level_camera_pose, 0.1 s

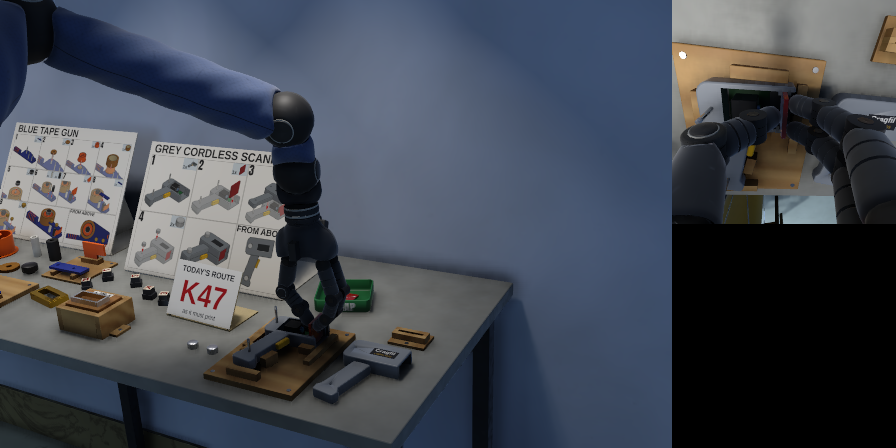R -72 636 1267, 5 100 -5, 90 -7 -43, 6, tips 0 -15 176, 15 14 178, -15 14 178. Camera 1520, -2 34 94, 100 5 0
R482659567505600495590493457006t500500500i500500500m500500500

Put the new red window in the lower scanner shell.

R484653565505600495586494449029t500485500i500516500m500515500
